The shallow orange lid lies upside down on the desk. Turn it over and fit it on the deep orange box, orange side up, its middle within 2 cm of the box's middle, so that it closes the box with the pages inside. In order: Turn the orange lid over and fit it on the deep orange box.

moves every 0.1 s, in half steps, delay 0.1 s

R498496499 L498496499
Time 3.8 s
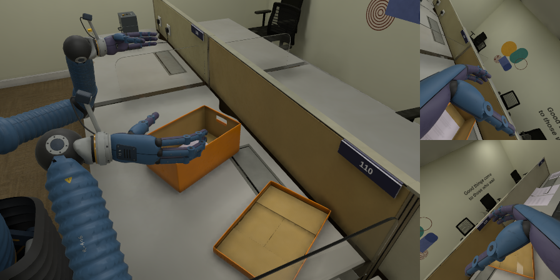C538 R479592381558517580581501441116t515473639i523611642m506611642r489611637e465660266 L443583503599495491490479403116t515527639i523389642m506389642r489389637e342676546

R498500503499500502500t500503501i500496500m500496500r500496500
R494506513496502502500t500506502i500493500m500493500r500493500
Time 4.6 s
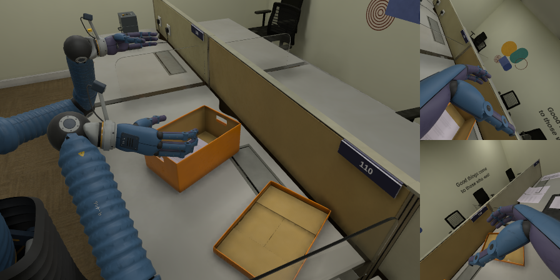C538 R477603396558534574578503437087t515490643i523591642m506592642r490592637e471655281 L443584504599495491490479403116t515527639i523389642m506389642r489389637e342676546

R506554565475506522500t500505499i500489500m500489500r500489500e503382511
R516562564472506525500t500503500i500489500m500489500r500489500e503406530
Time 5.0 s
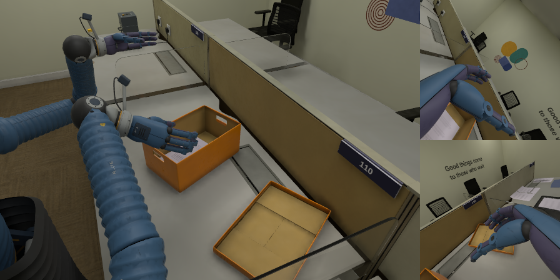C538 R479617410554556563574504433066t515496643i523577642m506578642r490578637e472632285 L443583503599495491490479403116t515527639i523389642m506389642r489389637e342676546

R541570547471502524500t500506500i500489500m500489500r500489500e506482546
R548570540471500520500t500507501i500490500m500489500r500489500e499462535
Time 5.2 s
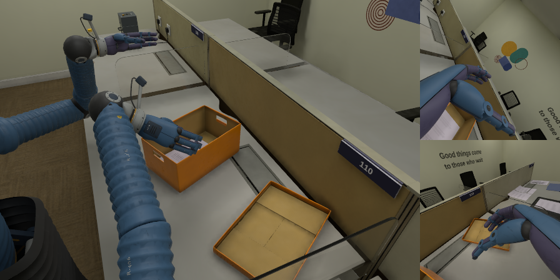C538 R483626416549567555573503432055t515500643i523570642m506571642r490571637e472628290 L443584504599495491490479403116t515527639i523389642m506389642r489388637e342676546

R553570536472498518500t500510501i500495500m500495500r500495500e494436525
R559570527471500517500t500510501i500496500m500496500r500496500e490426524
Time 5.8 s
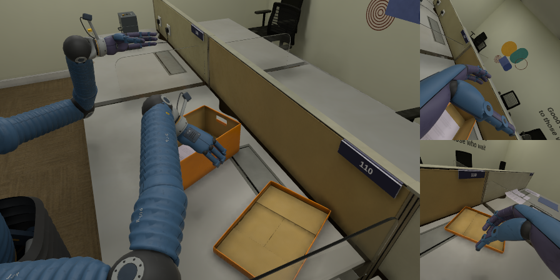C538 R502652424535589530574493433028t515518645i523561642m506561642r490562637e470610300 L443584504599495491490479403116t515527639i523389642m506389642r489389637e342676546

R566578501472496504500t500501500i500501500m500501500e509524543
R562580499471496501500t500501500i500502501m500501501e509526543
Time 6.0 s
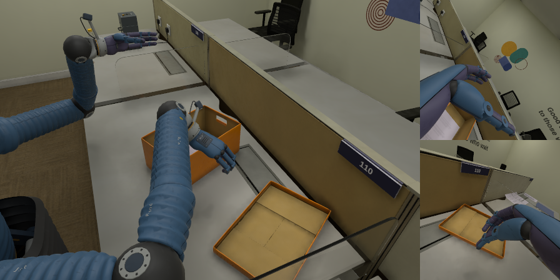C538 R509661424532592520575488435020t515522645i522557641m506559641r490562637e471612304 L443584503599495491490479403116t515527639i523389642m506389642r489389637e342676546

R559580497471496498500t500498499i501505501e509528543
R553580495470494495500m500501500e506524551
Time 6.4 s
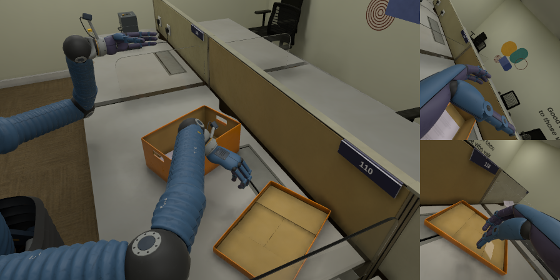C538 R522679423533594500577473443024t515522644i523561642m506561642r490562637e473616313 L443583503599495491490479403116t515527639i523389642m506389642r489388637e342676546

R527586491470498488500e503532559
R515574491474498489500e502528550
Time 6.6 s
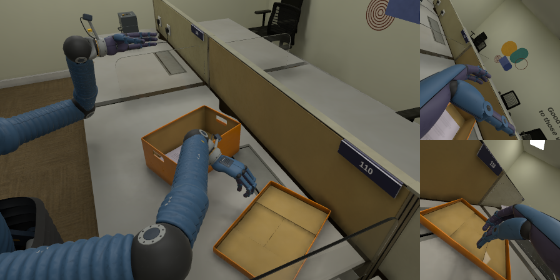C538 R526689421536592488577463447024t515522644i523561642m506562642r490562637e473619318 L443584504599495491490479403116t515527639i523389642m506389642r489388637e343676546

R507562493478498491500e500526545
R501546494484498492500e501528536
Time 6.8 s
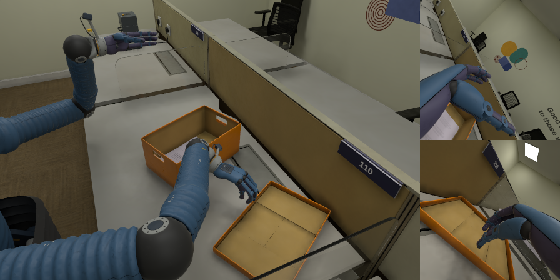C538 R528697420540589480576455452024t515522644i523561642m506562642r490562637e473621323 L443583503599495491490479403116t515527639i523389642m506389642r489389637e342675546

R499524497490498494500e500520526
R498510496
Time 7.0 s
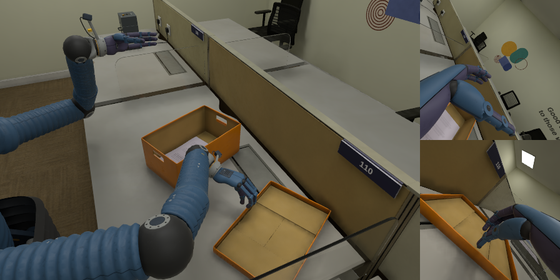C538 R528701420543587475575451455024t515522644i523561642m506562642r490562637e473624327 L443584504599495491490479403116t515527639i523389642m506389642r489388637e342676546

hold
R499498497
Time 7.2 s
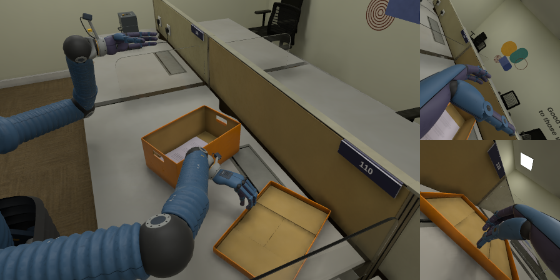C538 R528702419543586475574450456024t515522644i523561642m506562642r490562637e473624328 L443583503599495491490479403116t515527639i523389642m506389642r489388637e342675546

hold
hold
hold
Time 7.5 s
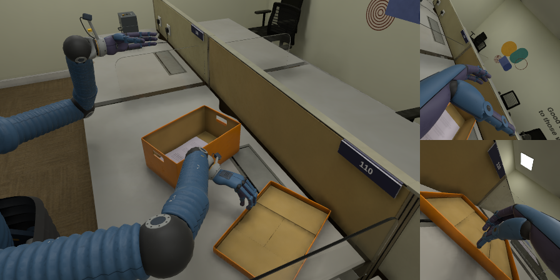C538 R528702420543587475574450456024t515522644i523561642m506562642r490562637e473625328 L443584504599495491490479403116t515527639i523389642m506389642r489388637e342676546

R498494496
R498492496
R498494496
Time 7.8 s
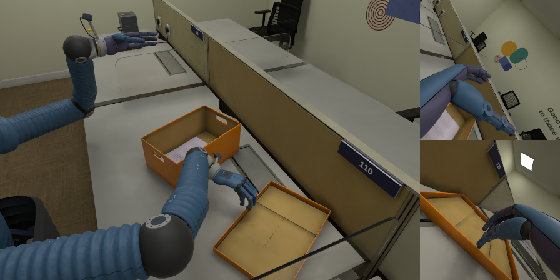C538 R528702419543587475574450456024t515522644i523561642m506562642r490562637e473624327 L443584504599495491490479403116t515527639i523389642m506389642r489388637e342676546

hold
hold
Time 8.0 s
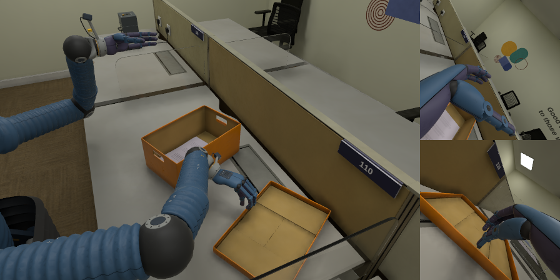C538 R528702419543587475574450456024t515522644i523561642m506562642r490562637e473624327 L443583503599495491490479403116t515527639i523389642m506389642r489389637e342675546

hold
R499504497t500501500r500498500
R499514497t500505500i500498499m500499499r500497500
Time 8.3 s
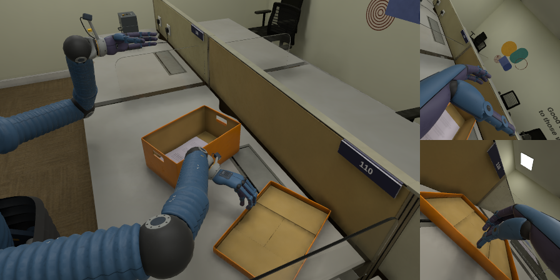C538 R528703419543587475574450456024t515522644i523561642m506562642r490562637e473625327 L443583503599495491490479403116t515527639i523389642m506389642r489388637e342675546

R499528497t500501500i500499500m500499500r500499500
R501536498500502500500t500504500i500495500m500496500r500497500e501526517
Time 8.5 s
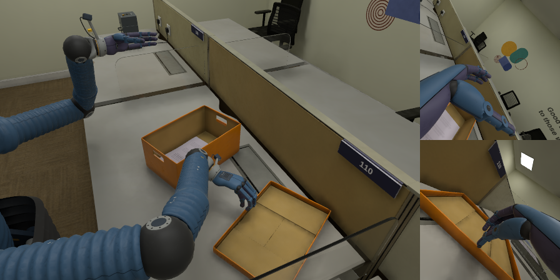C538 R528704419543587475574450456021t515524644i523561642m506561641r490560637e473626327 L443583503599495491490479403116t515527639i523389642m506389642r489388637e342676546

R499542497r500496500e501528517
R498538499t500505499i500495500m500495500r500495500e501530517
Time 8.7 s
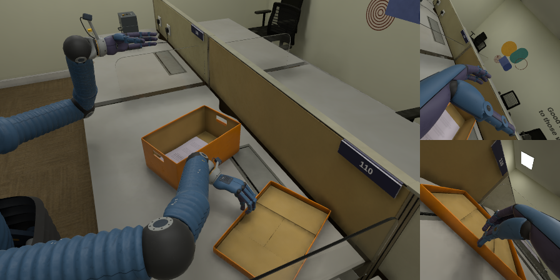C538 R528709419543587474574450455018t515525644i523558642m506559642r490559638e474628328 L443584503599495491490479403116t515527639i523389642m506389642r489388637e342676546

R499530497500500500500i500495500m500495500r500495500e501526517
R499520497t499499500
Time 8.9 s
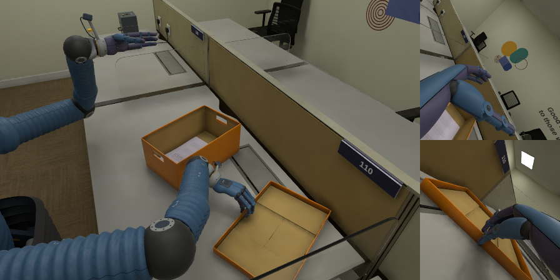C538 R528714419543587474574450455013t515528644i523556642m506556642r490555638e474631330 L443584504599495491490479403116t515527639i523389642m506389642r489389637e342676546

R499512497t500502500i500499500m500501500r500496500
R499506497t500505500i499499498m500501499
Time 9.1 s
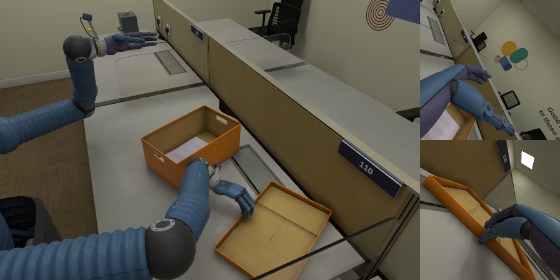C538 R528715419543587474574450455007t515531644i523553642m506554642r490553638e474632330 L443583503599495491490479403116t515527639i523389642m506389642r489388637e342676546

Rt500499500i500499500m500498500r500501500
Rt500502500i500497499m500498500r500499500
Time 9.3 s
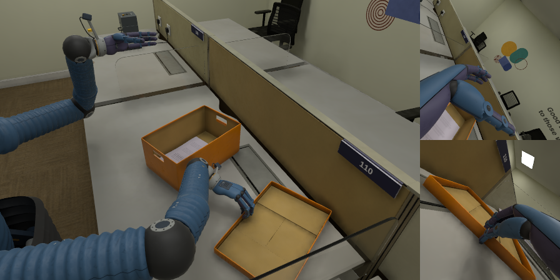C538 R528716420543587474574450455006t515534644i523554642m506555641r490551638e474632330 L443583503599495491490479403116t515527639i523389642m506389642r489388637e342676546

Rt500508499i499493498m500497499r500497500
Rt501515499i498490496m500497498
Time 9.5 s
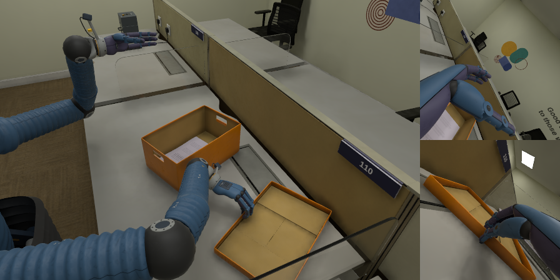C538 R528716420543587474574450455004t515534644i523553642m506553642r490552638e474632330 L443583503599495491490479403116t515527639i523389642m506389642r489388637e342676546

Rt501518498i498489495m500496498r500497498
Rt502519498i498487495m500495499r500496498
R501496494
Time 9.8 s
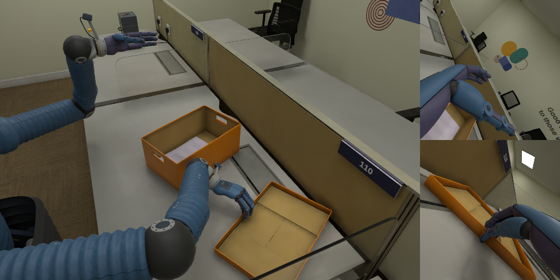C538 R528716420543587474574450455002t515536644i523553642m506552641r489551638e474632330 L443584504599495491490479403116t515527639i523389642m506389642r489388637e342676546

R500490496
R498474496
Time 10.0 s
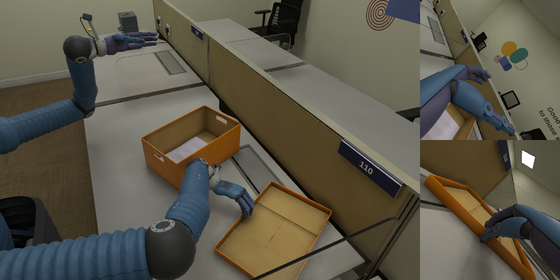C538 R528716419543587474574450455001t515535644i523552642m506551641r489550638e474632330 L443584503599495491490479403116t515527639i523389642m506389642r489388637e342676546

R491456499
R484440499e497474501
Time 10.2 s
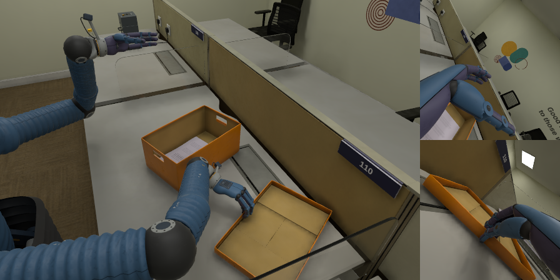C538 R528713419543587474574450455001t515535644i523552642m506551641r489550638e474631329 L443584503599495491490479403116t515527639i523389642m506389642r489389637e343676546

R477434502e496466500
R476430501e495466504
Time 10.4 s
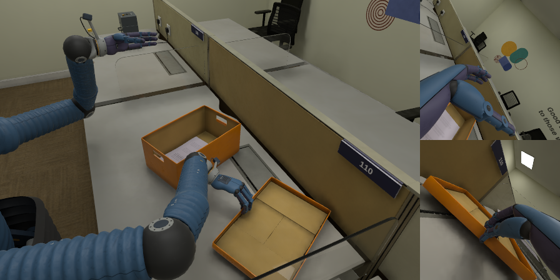C538 R526706419543587475574450455002t515535644i523552642m506551642r489550638e474628328 L443583503599495491490479403116t515527639i523389642m506389642r489388637e342676546

R477436500e495470504
R481450500
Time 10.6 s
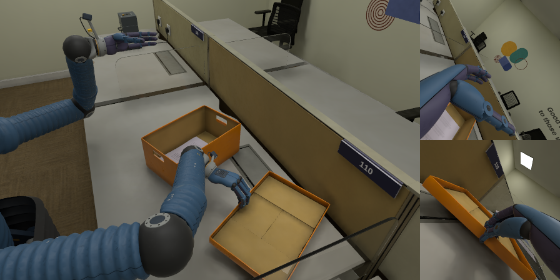C538 R523699420543587475574450455002t515535644i523552642m506551642r489550638e473624328 L443583504599495491490479403116t515527639i523389642m506389642r489389637e342676546

R488466500
R494482499
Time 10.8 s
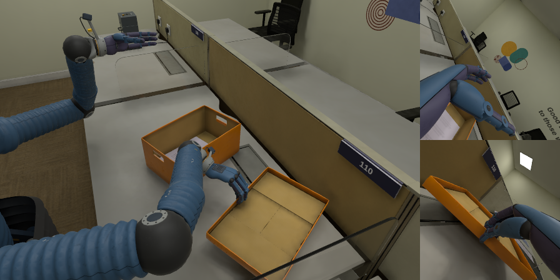C538 R521695420543587475574450455002t515535644i523552642m506551642r489550638e473621327 L443583503599495491490479403116t515527639i523389642m506389642r489388637e342676546

R497492498498500499500
R499496497
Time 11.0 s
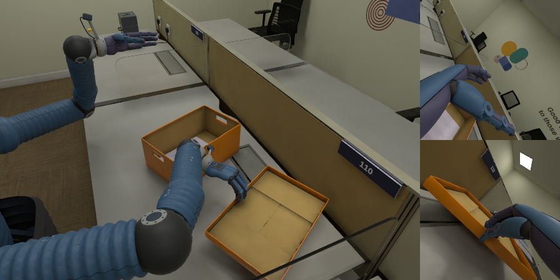C538 R521694420543587474574450455002t515535644i523552642m506551642r489550638e473620327 L443584503599495491490479403116t515527639i523389642m506389642r489388637e342676546

hold
R499494497
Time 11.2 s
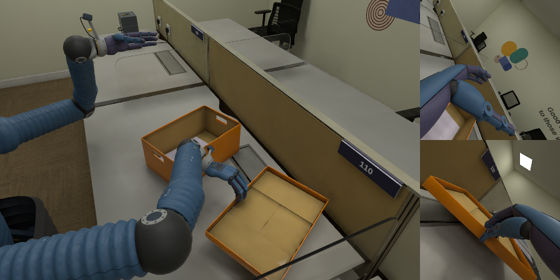C538 R521694420543587474574450455002t515535644i523552642m506551642r489550638e473620327 L443584503599495491490479403116t515527639i523389642m506389642r489388637e342676546

R494486499502500501500e497490508
R489476498504498505500e496476500
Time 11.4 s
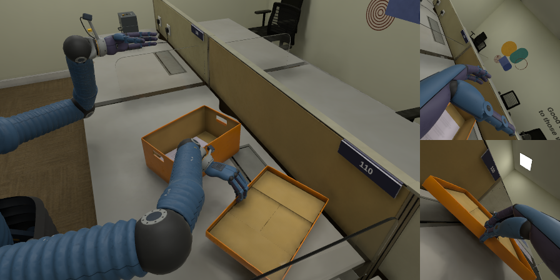C538 R521694420542587474574450455002t515535644i523552642m506551642r489550638e473620327 L443583503599495491490479403116t515527639i523389642m506389642r489389637e342676546

R482458498508498510500e492460490
R478438498512498515500e492458479
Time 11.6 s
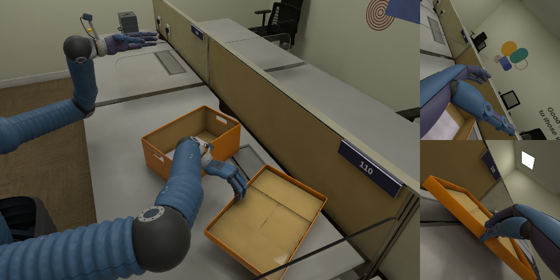C538 R520691420540588476576453455002t515535644i523552642m506551642r489550638e472617326 L443584504599495491490479403116t515527639i523389642m506389642r489388637e342676546

R471420501515498521500e487444471
R466412502518496528500e485442467
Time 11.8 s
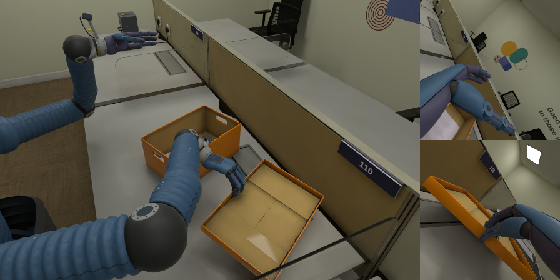C538 R517684421535592482579461453002t515535644i523552642m506551642r489550638e471611323 L443583503599495491490479403116t515527639i523389642m506389642r489388637e342675546

R465402504521496530500e487452461
R467404503521496530500e491472457
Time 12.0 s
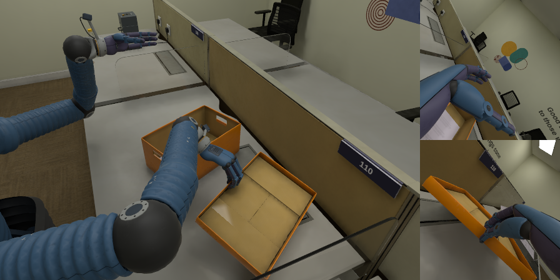C538 R512675422525596489584473452002t515535644i523552642m506551642r489550638e469604319 L443583503599495491490479403116t515527639i523389642m506389642r489388637e342676546

R471406505521496530500e494484464
R472410506521496530500e497494470
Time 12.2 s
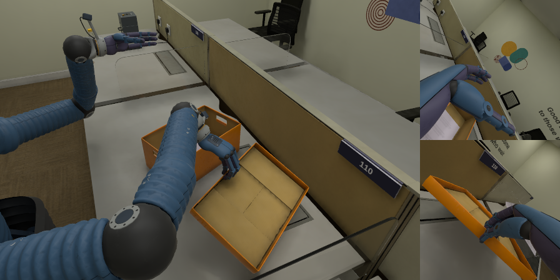C538 R509665423514599498587487452002t515535644i523552642m506551642r489550638e468600314 L443583503599495491490479403116t515527639i523389642m506389642r489389637e342676546

R474412507521496530500e499498476
R478414510520496532500e498498480
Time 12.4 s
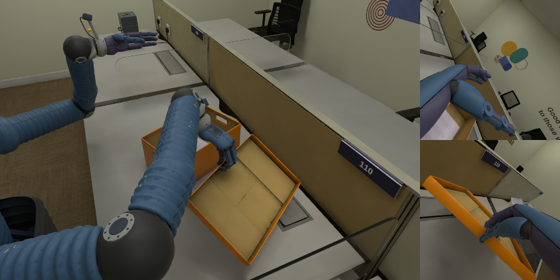C538 R505656424502600506588501453002t515535644i523552642m506551642r489550638e468599310 L443583503599495491490479403116t515527639i523389642m506389642r489388637e342676546

R480418509520496532500e498498487
R482420510521496530500e501504491
